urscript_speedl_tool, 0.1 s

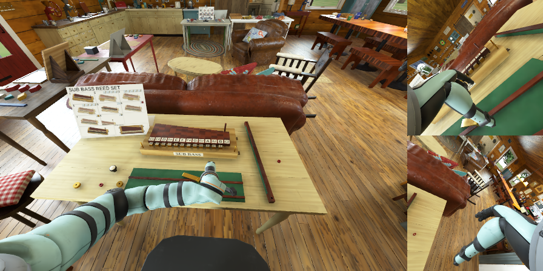R 476 141 322, 0 100 0, 53 0 85, 81, tips 13 -10 103, 18 89 104, 3 90 105. L 29 573 308, 0 98 22, 3 22 -98, 56, tips 12 7 104, 12 -86 104, 5 -37 62. Base. Camera 1449, 0 73 69, 100 0 0

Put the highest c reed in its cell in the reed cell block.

speedl(in_tool([0.000, 0.000, 0.000, 0.00, 0.00, 0.00]), a=5) # right
rq_move(0) # right
set_thumb([0.000, 0.000, 0.000]) # right
set_index([0.000, 0.000, 0.000]) # right
set_middle([0.000, 0.000, 0.000]) # right
speedl(in_tool([0.000, 0.000, 0.000, 0.00, 0.00, 0.00]), a=5) # left
rq_move(66) # left
set_thumb([0.000, 0.000, 0.000]) # left
set_index([0.000, 0.000, 0.000]) # left
set_middle([0.000, 0.000, 0.000]) # left
set_base([0.000, 0.000, 0.00])
